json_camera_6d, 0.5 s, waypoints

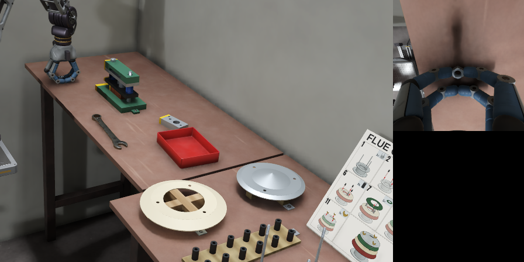R -496 -182 1996, -11 89 45, 83 -17 54, 15, tips 19 -16 131, 18 15 131, -18 6 128, -18 -8 129. Camera 1650, 10 -89 -45
{"arm": {"position": [-0.496, -0.182, 1.996], "rotation": [-0.552, -0.425, 0.717, 0.827, -0.169, 0.537], "gripper": 0.015, "thumb": [0.019, -0.016, 0.131], "index": [0.018, 0.015, 0.131], "middle": [-0.018, 0.006, 0.128], "ring": [-0.018, -0.008, 0.129]}}

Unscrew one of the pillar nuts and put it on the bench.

{"arm": {"position": [-0.497, -0.182, 1.996], "rotation": [-0.553, -0.425, 0.717, 0.826, -0.169, 0.537], "gripper": 0.033, "thumb": [0.019, -0.026, 0.131], "index": [0.018, 0.026, 0.131], "middle": [-0.018, 0.021, 0.130], "ring": [-0.018, -0.020, 0.130]}}
